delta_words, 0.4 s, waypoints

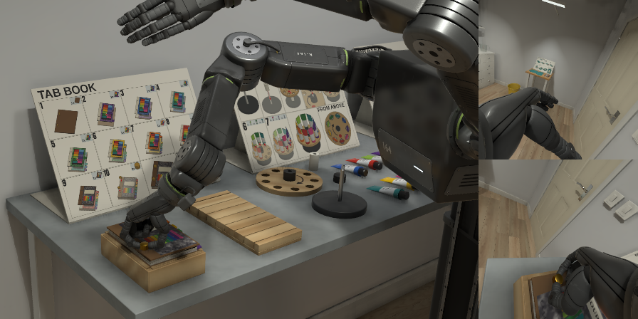R -147 583 1080, 0 100 -1, -99 1 13, 4, tips 13 27 90, 15 51 92, 5 36 58, -8 33 52, -18 33 47. L -134 153 987, -79 53 32, 38 0 93, 81, tips 13 10 103, 18 -89 104, 3 -90 105, -11 -90 102, -24 -88 86. Base. Camera 643, 2 35 94, 100 -4 0

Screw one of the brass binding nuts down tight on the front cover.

R right 0 ccw 32 open 6t500495501i500504499m500500501r500500501l500500501 L right 0 tipaway 0 B500500500
